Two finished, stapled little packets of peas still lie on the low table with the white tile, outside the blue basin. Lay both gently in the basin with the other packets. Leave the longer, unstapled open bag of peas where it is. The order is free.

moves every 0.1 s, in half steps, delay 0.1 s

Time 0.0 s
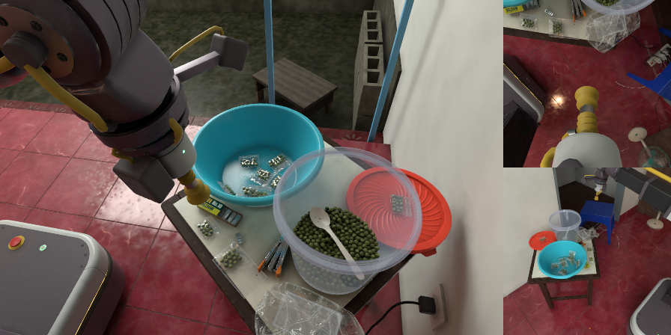C549 R485567300516599505587489452040e454524302

hold
R499504502499498494500
R497510505497496483500
R492518512493492474500
R488526514492488468500
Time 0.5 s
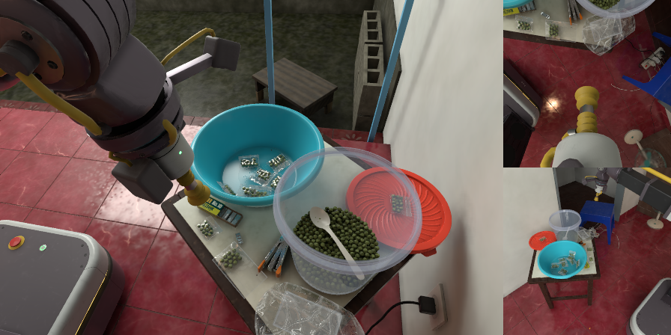C549 R485568301522597504587482453040e451525303

R485534519489484466500
R483540522489482466500
R478550529485478471500
R476560532484472477500
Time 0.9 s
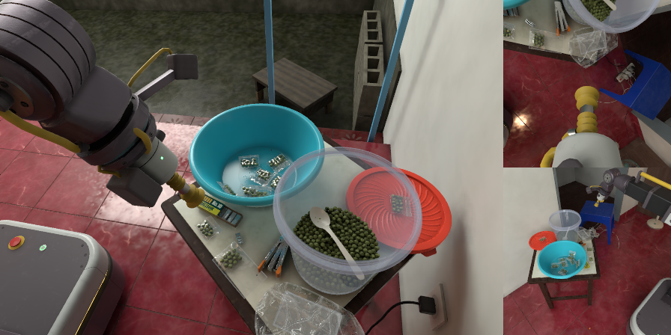C549 R482575305543590500585460465040e438533308

R474570540482468488500
R472576542481466497500
R470578542480466501500
R470578542482464502500
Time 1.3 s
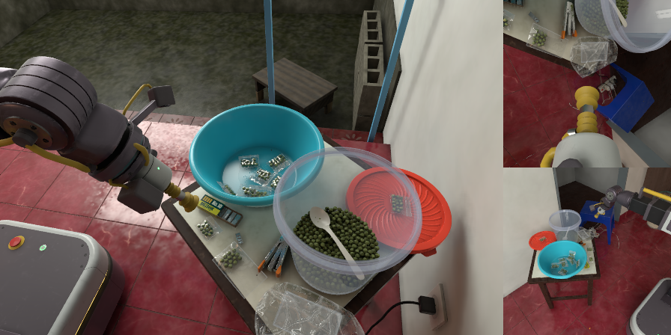C549 R477589312549587499586451490040e429546315

R470576542482464502500
R470576542482464502500
R470578542480464501500
R471578541483464501500
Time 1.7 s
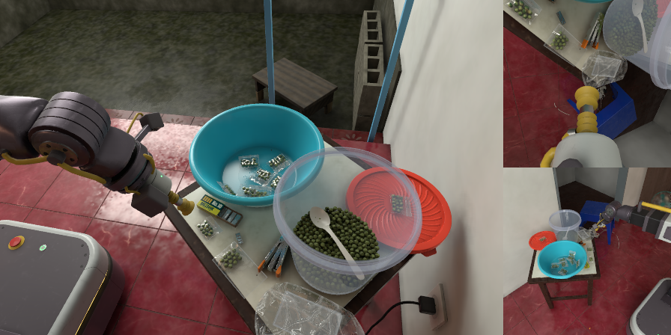C549 R471604321548587500586452518040e423559322

R471576543483464501500
R470576542483464501500
R470576542483464501500
R471578541483464501500
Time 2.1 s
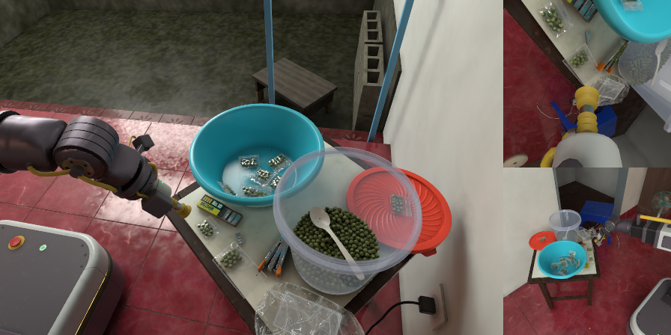C549 R465620329548588501578457544040e418571329

R474572540483466501500
R475562534486470500500
R482542524491478499500
R492520512
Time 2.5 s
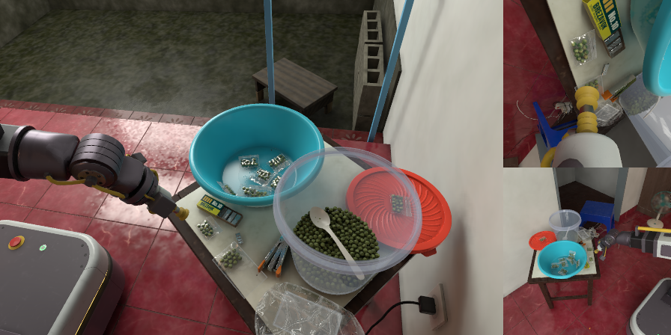C549 R460634337548588502566463565040e413583334

hold
hold
hold
R509504501499500512460
R519510503500498522500
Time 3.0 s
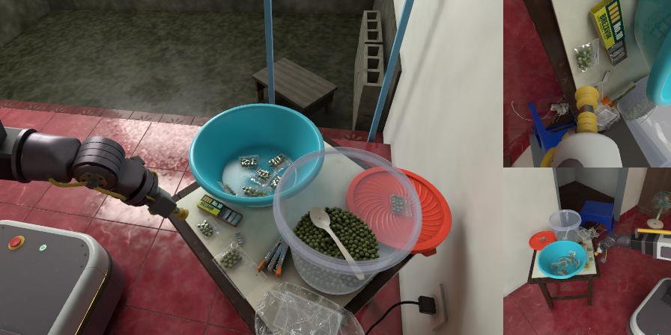C549 R459635338548588503564463567040e412585335

R527520506501494532500
R530530505501494534500
R529540507501494534500
R527548506502496533500
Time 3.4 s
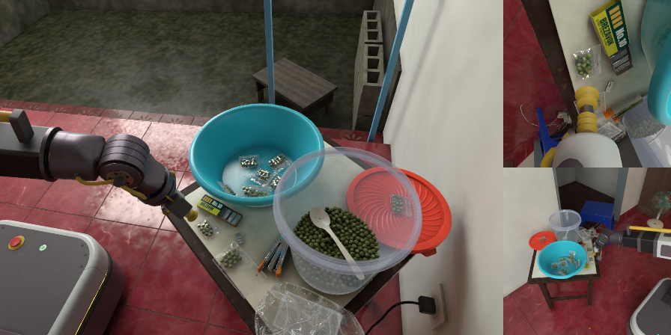C549 R464639338531595504568475569000e425586336

R517552504501496524500
R511552502500498514500
R503540502500498507500
R500526500
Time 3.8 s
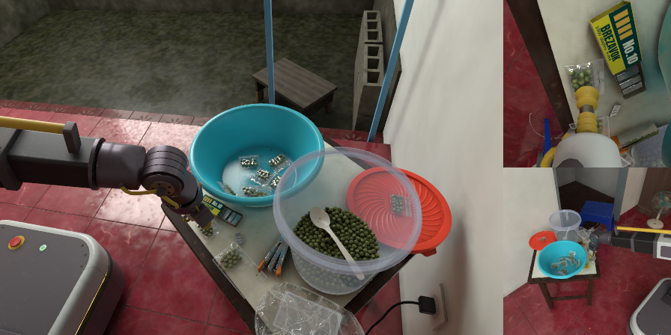C549 R468649339515599505570486570000e437593336

R500514500
hold
hold
hold
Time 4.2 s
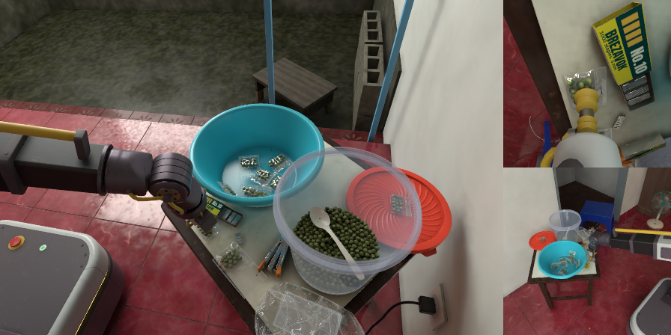C549 R468652339513599506570487571000e438596336

hold
R498478499501502496500
R495454497501504491500
R487438494503506481500
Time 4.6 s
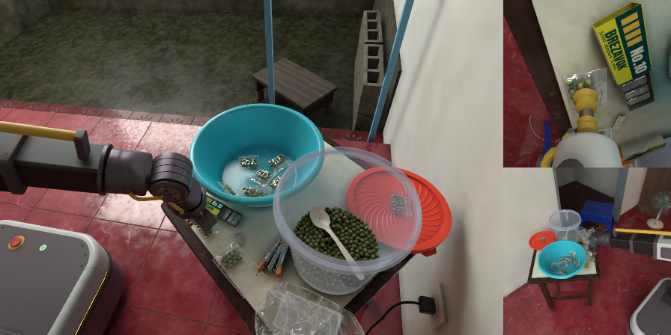C549 R468651339514599506570486570000e438595336

R481436492507510471500
R477438492509512465500
R477442495509514465500
R482436502510516466500
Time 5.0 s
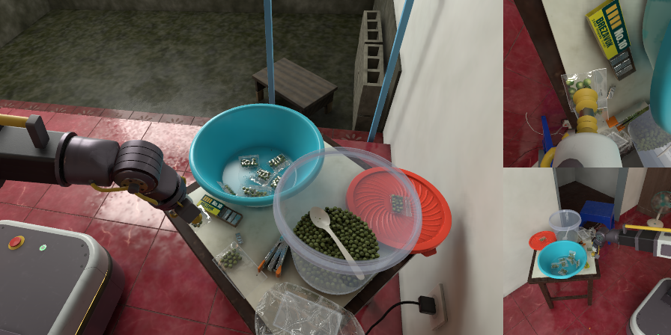C549 R465639338530595508570472565000e426586334

R490430512513520473500
R509426537514522486500
R529430558514522500500
R546448571511520505500
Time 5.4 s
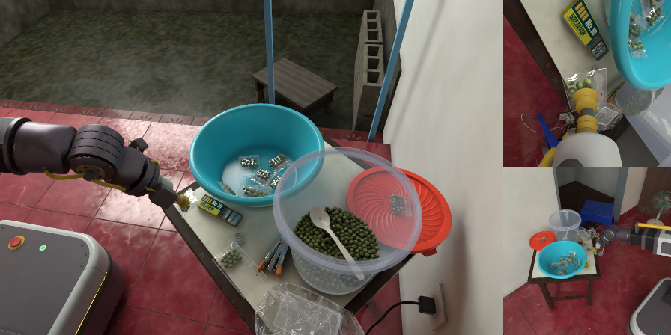C549 R463625341548587510572455553000e415577335

R547468570509518504500
R531486547505512503500
hold
hold
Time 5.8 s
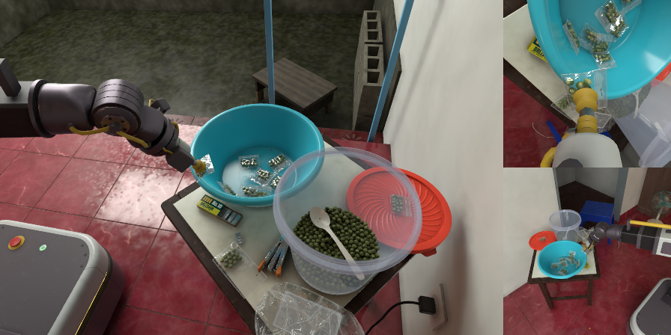C549 R471618353546588510579454541000e424571345

hold
hold
R522512529507508497500
R541526558511516498500
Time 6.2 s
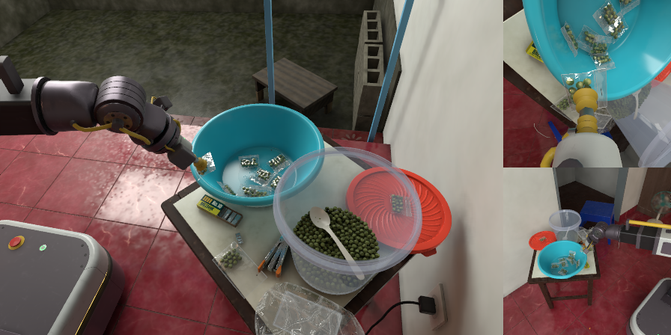C549 R471617353546588510579454540000e424571346

R551552572513524502500
R544570568512528510500
R534574554510526521500
R526568541505522532500
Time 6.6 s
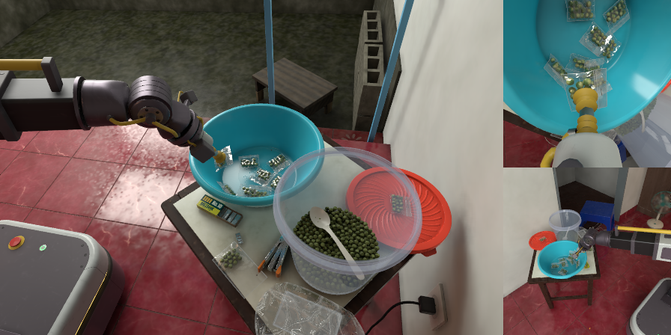C549 R479626365546588510585453525000e433579356

R517562528500518536500
R513562523497516537500
R508564517497510527500
R506564509498506518500
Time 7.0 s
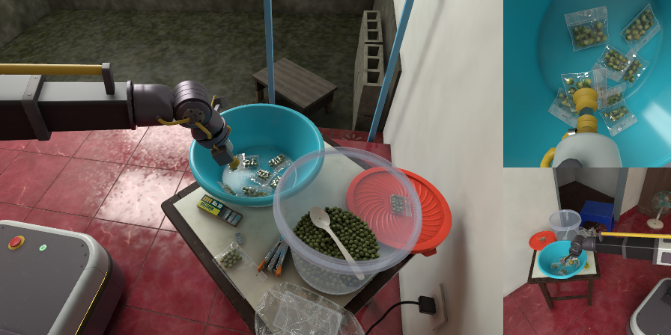C549 R484640372526596506596473512000e447587364

R501550503
R500534500499500502530
R500514500
R500506500500500500500
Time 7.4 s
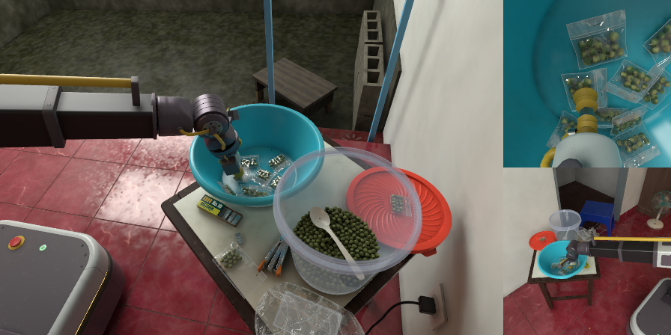C549 R484650373519598505598481509000e452595365

hold
hold
hold
R500496500
R500486500e500486500
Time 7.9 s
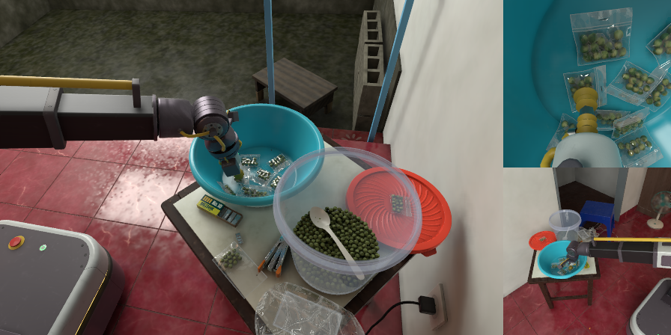C549 R484650373519598505598481509040e452596365

R500470500e500470500
R500456500e500456500
R500444500e499446502
R500448500e500448500
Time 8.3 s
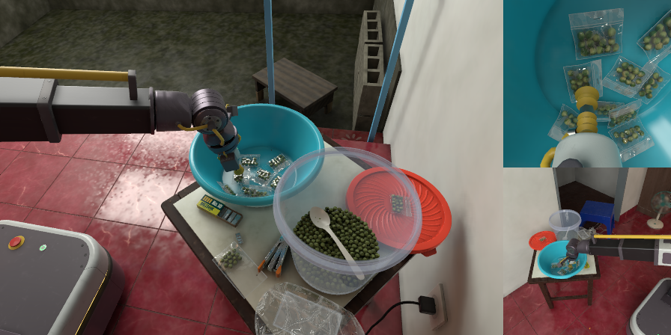C549 R484645373519598505598481509040e452591365

R500450500e501450498
R500452500e500452500
R500452500e500452500
R500452500e500452500
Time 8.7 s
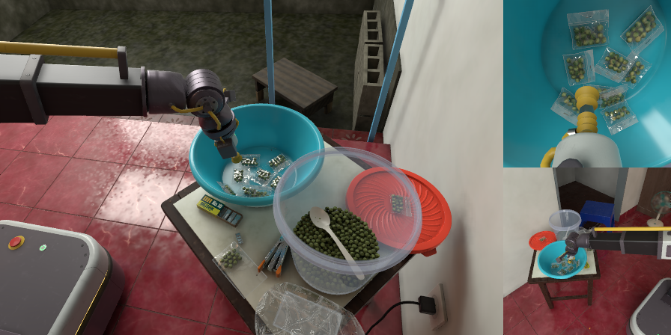C549 R484635373519598505598481509040e452580365

R500452500e500452500
R500454500e500454500
R500464500e500462500
R500480500
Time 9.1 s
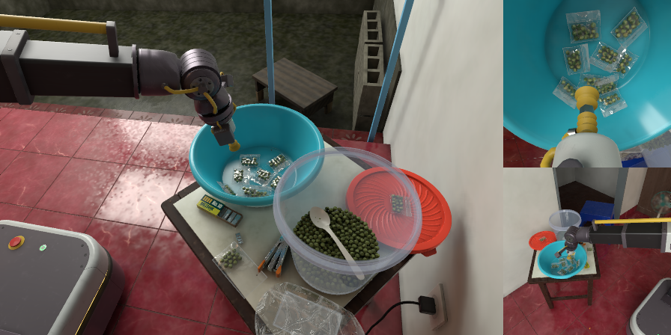C549 R484625373519598505598481509040e452571365

hold
hold
hold
hold
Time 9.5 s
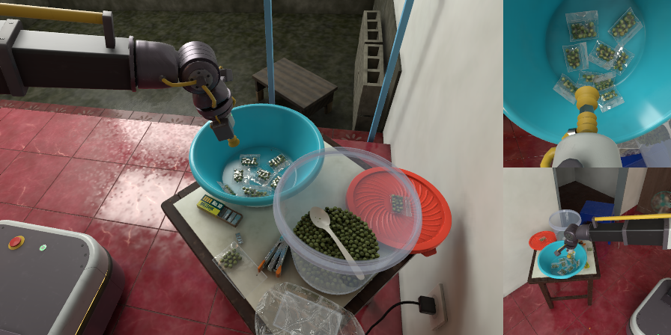C549 R484623373519598505598481509040e452568365

hold
R510498499502500489500
R521496497503500478500
R537494495503500466500
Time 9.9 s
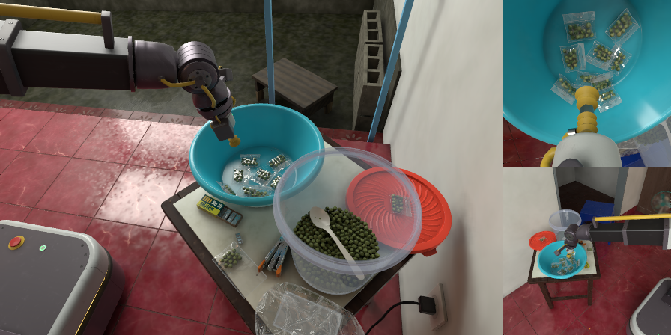C549 R486622373523597506597477509040e452568365

R552492494504502462500
R577490493501502462500
R599488491496504466500
R614488491491504477500
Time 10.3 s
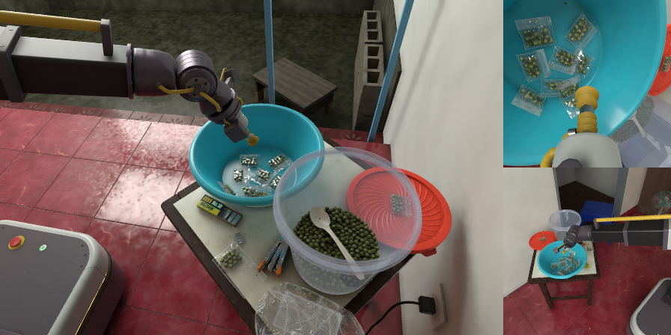C549 R497621372546589506588454508040e451570364

R619488490488504490500
R620490488485504497500
R620494488483506501500
R620500486481506500500
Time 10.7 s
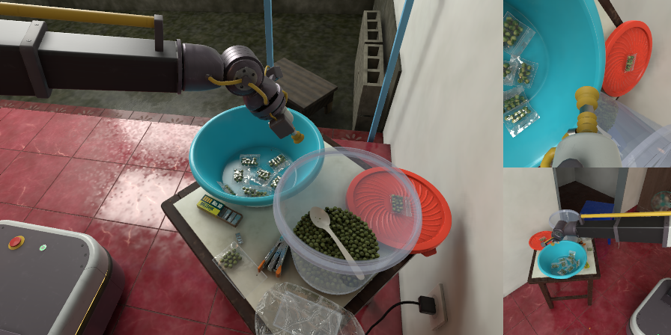C549 R521619369552585497585449510040e469571366

R619508483481506500500
R615520478482506502500
R611528473483506503500
R607534461485508504500
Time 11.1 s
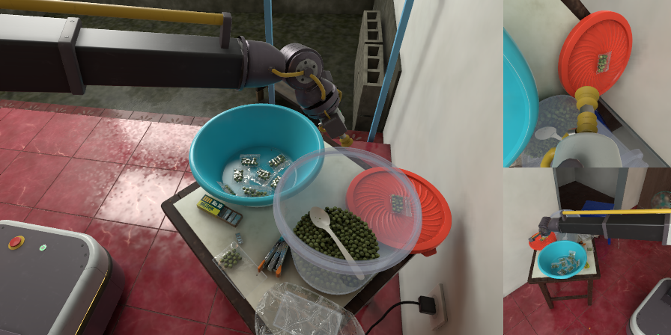C549 R544621366551585484586451513040e493573368

R601534449488510507500
R585530444496510507500
R568524444499508504500
R539514463502504501500
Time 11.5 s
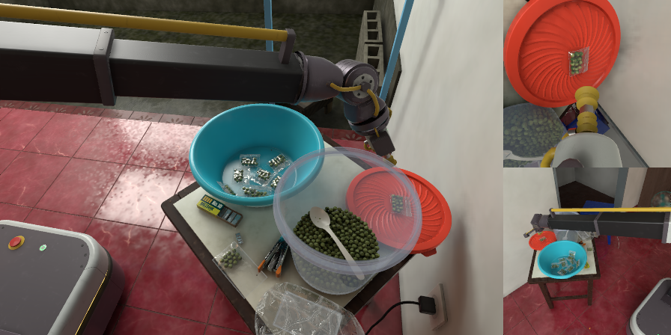C549 R563628356546586476589455510040e515580365

R514506486
hold
hold
hold
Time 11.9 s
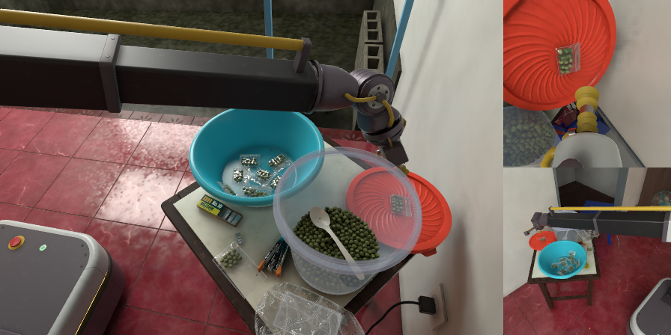C549 R567629352545586476589455509040e521581360

R503510499503502509460
R507522497506502521500
R511532495507502529500
R509536494508502532500
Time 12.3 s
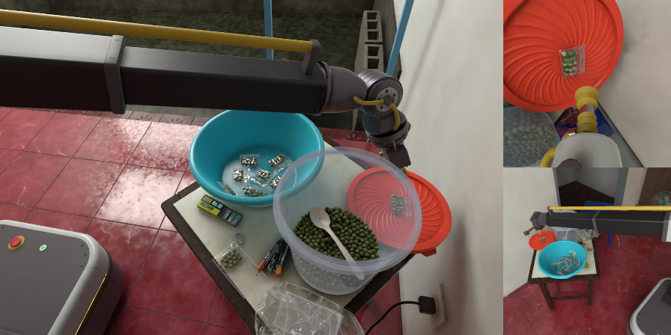C549 R567632352538590478593463507000e524582360

R509538494508504534500
R509542494508504534500
R511540495507504533500
R508540496507502529500
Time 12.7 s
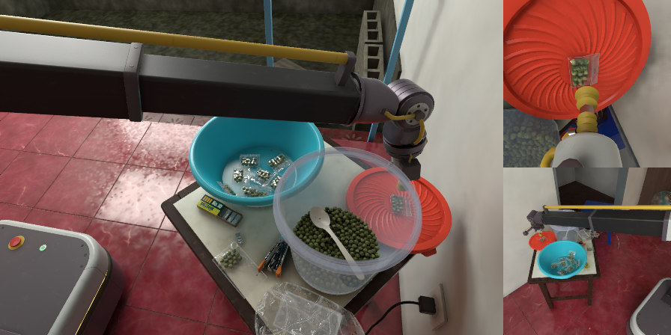C549 R569640351516597483599484503000e536586357

R505544496504502519500
R502546497502502511500
R501538498
R500526500
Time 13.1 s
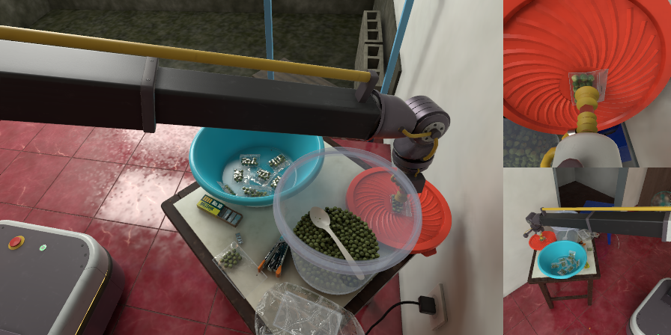C549 R570648350503599485600497502000e544593355

R500512500
hold
hold
hold
R499506502
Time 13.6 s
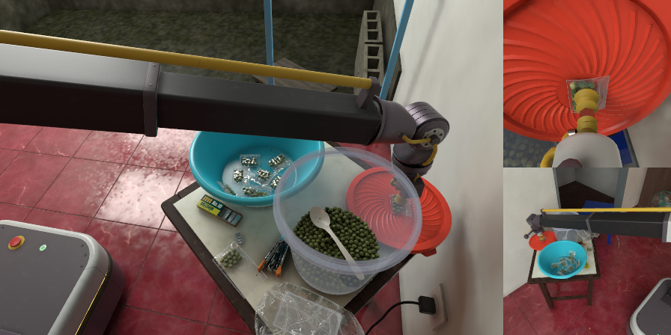C549 R570650350503599485600497501000e545596354

R499508502
hold
hold
hold
R498496503
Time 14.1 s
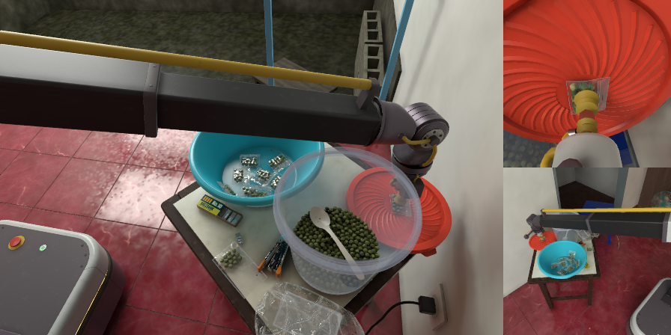C549 R570651350503599485600497501000e545596354

R498486503
R496486502502500501500
R496492499503500502500
R497502498
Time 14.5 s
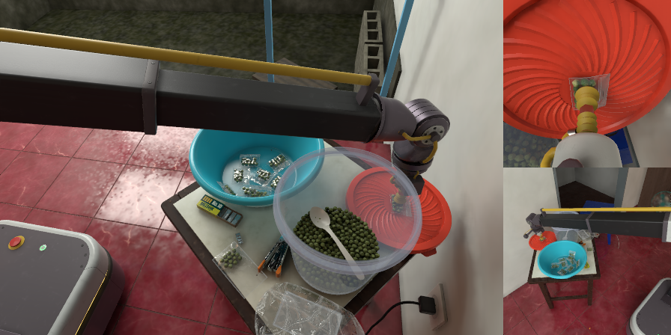C549 R570649350503599486600498501000e545594355

R498508496
R499510497
R501510498
R498510499
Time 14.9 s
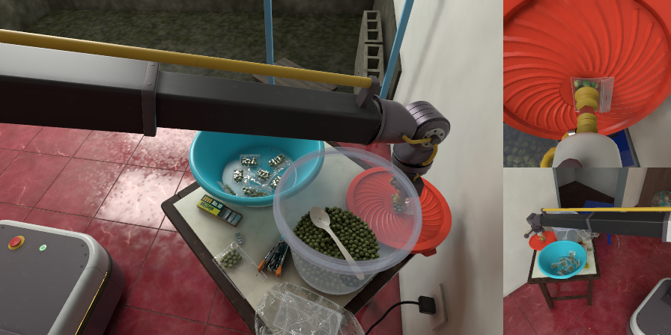C549 R570650350502599487600498501000e545595354

hold
hold
R497488501499500497500
R495468504498500492500
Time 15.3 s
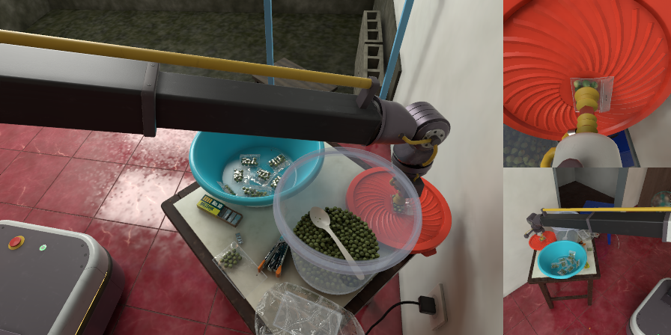C549 R570650350503599487600498501000e545595354

R492450512499502480500
R488452518498502470500
R486460522500504464500
R483464522499504461500
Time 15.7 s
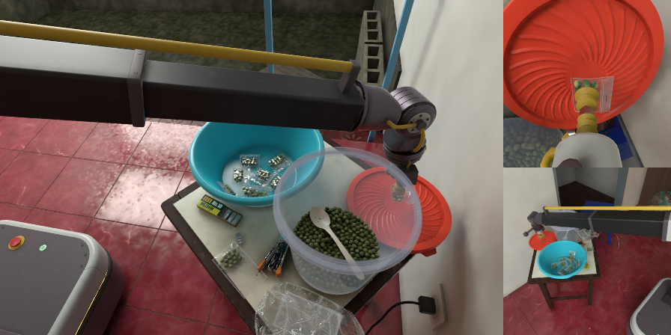C549 R568642352517598486599483500000e537589356

R482466524502504461500
R478468526502506461500
R470464531504508462500
R462458535507508464500
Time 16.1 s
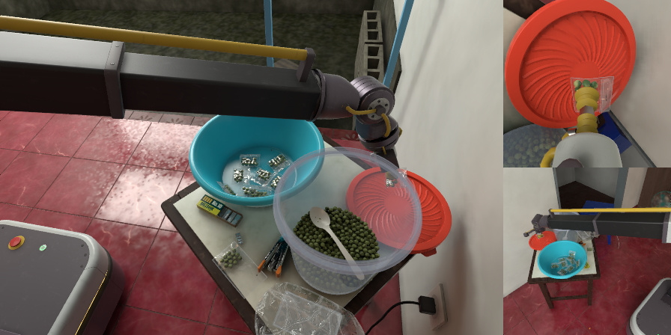C549 R564635357542590486590457496000e522585360

R445450543512512474500
R429444549516516487500
R415444552519520500500
R410450549521522509500
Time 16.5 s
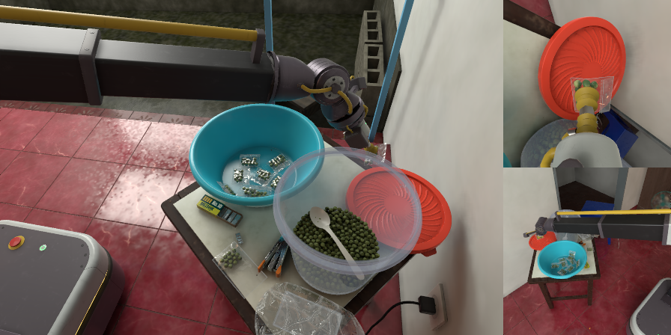C549 R552625366554583488582445484000e505580366

R413466545522522510500
R421480536521520504500
R450492522513512502500
hold
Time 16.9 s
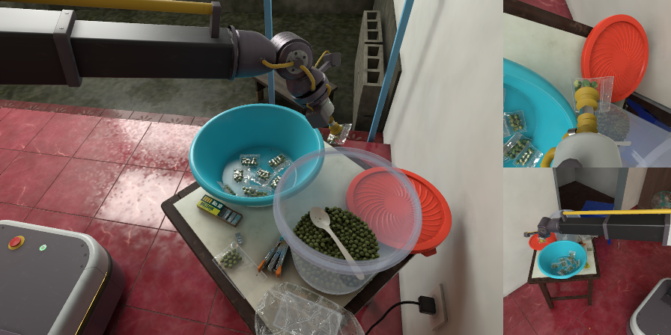C549 R536618374549587493580451465000e490571372

R499500502
R502500501502500501500
hold
hold
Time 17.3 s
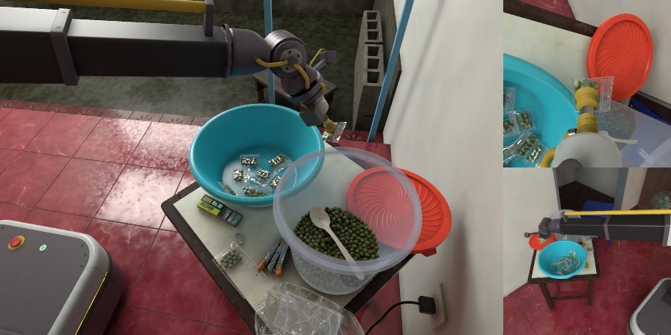C549 R535618375549587494580452464000e488570372

hold
R478502507509506497500
R455506518519512493500
R434518528526516493500
R427532534529518495500
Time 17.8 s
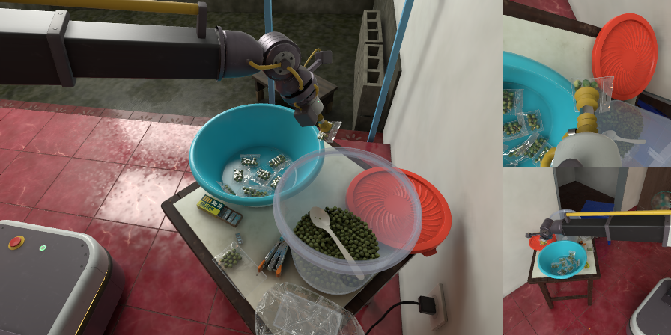C549 R531619377551586497578453458000e483571372

R422546537531520501500
R421550539530522505500
R424556539528522509500
R432552534523520508500
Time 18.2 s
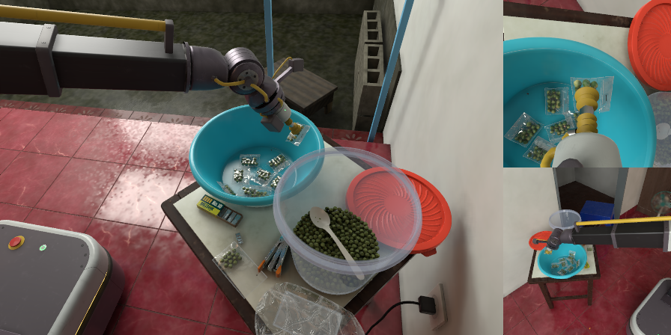C549 R516627384552585507570462440000e468578374

R447542525512516518500
R463530519505512529500
R477522513497508537500
R482520509495506537500
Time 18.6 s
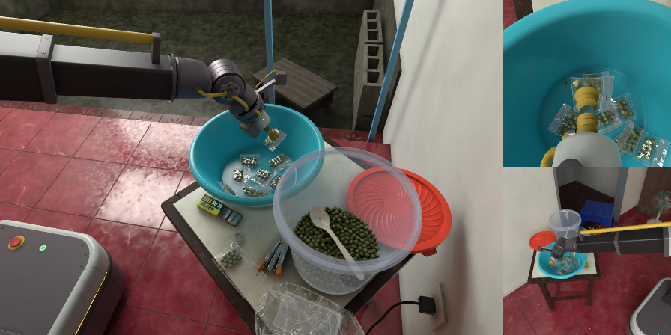C549 R505635389543590510566477428000e462583377

R484526506493506536500
R487532506493504532500
R492542504495502523500
R496548502497502512500
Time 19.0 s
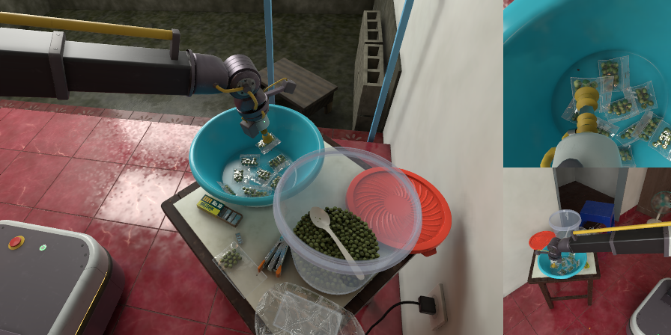C549 R502640391521598506567490426000e469585381

R499542502
R500528500502500501530
R500512500
R500504500500500500500
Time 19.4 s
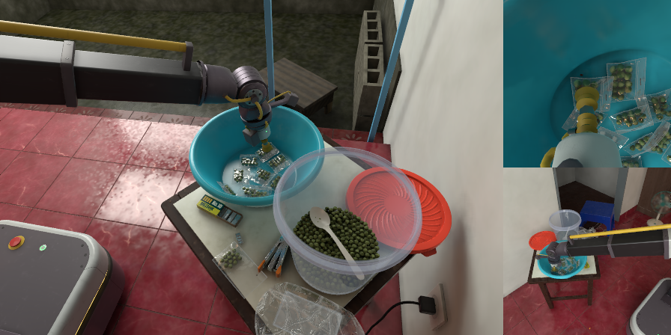C549 R501648391515599504567493426000e472591382

hold
hold
hold
hold
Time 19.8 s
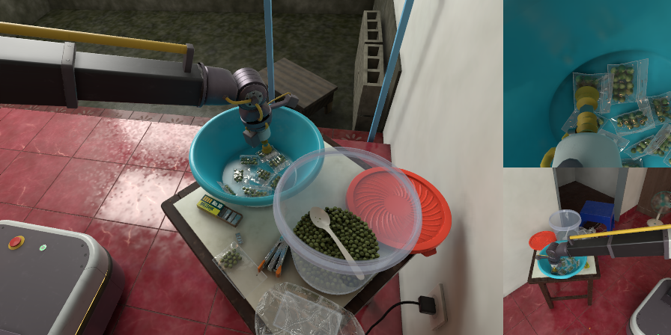C549 R501649391515599504567493426040e472592382

hold
R498476499501500498500
R497454498503500492500
R493446496505500482500
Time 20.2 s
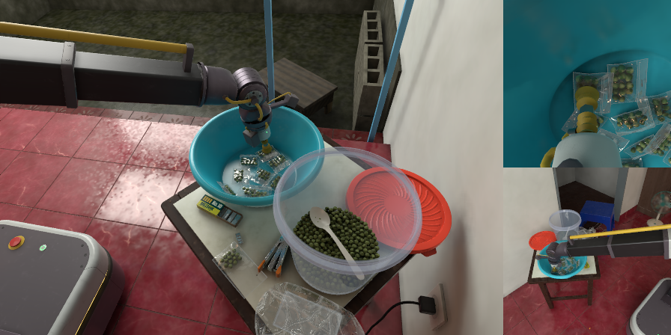C549 R501647391516599504567493426040e471591382

R489454491509500472500
R484464487510500466500
R480468487513500463500
R475466483512502464500
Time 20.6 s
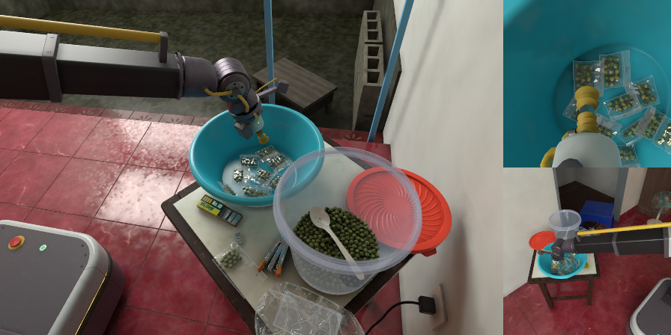C549 R499638390531594509565486425040e462584378

R468458479510502471500
R454444467504502486500
R443430460501502498500
R436422455499504504500
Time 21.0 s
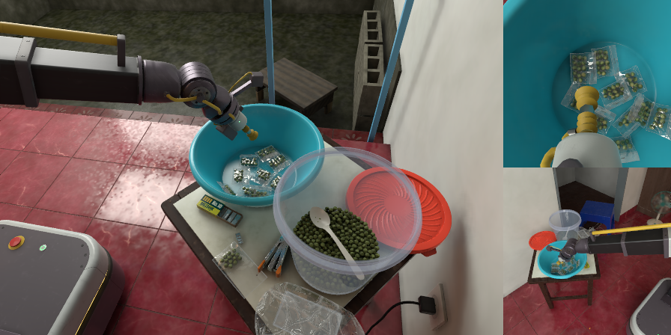C549 R493630386549586514560478423040e447580372

R433420453499504502500
R431422452499504502500
R433424453499504502500
R439430458501506503500
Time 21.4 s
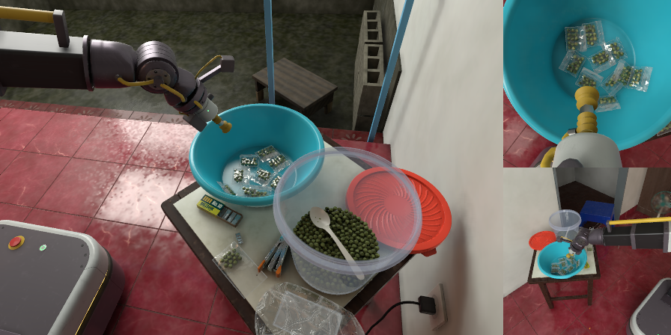C549 R480614376548587513559479422040e433565364

R449442464
R470466480
R488486492
hold
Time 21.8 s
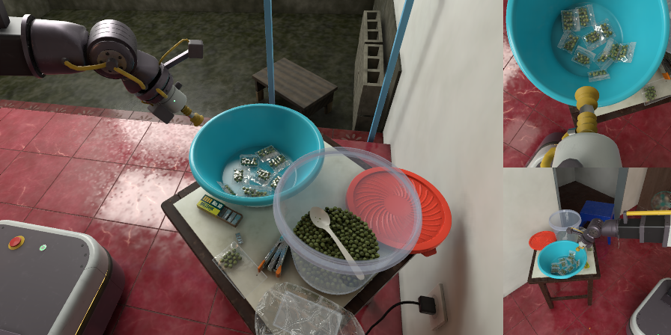C549 R469603370547587512557480420040e423554358

hold
hold
hold
hold
